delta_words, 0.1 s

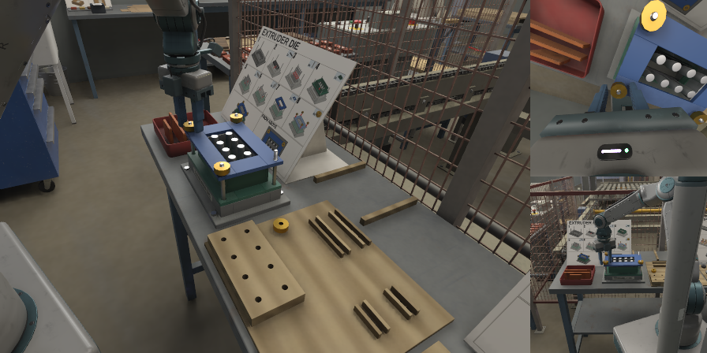R -156 311 642, 1 100 0, 82 -1 -57, 39. Base. Camera 427, 2 57 82, 100 -3 0

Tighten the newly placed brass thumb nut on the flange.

R right 0 ccw 13 B500500500
